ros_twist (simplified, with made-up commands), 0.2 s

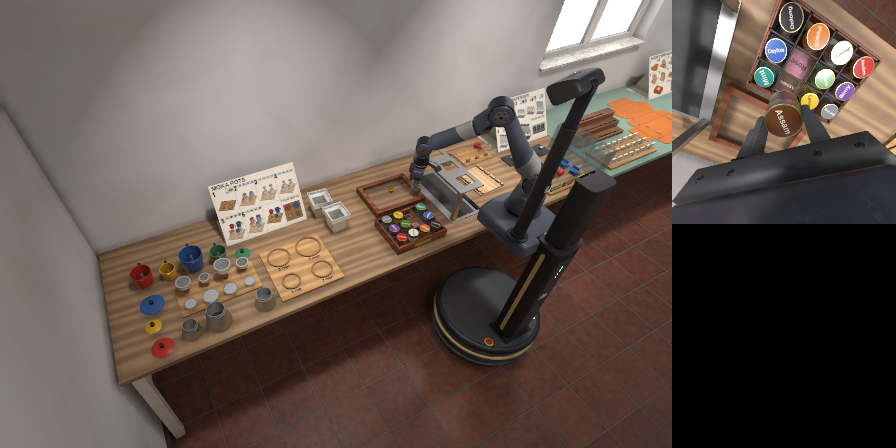R 392 364 235, 0 0 -100, -69 72 0, 49. Base. Camera -749 1422 1510, 61 -34 -72, -47 -88 1

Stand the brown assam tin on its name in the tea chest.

twist: {linear: {x: 0.001, y: 0.042, z: -0.213}, angular: {x: 0.02, y: 0.04, z: 0.03}}
gripper: {position: 0.039}
cmd_vel: {linear: {x: 0.000, y: 0.000}, angular: {z: 0.00}}
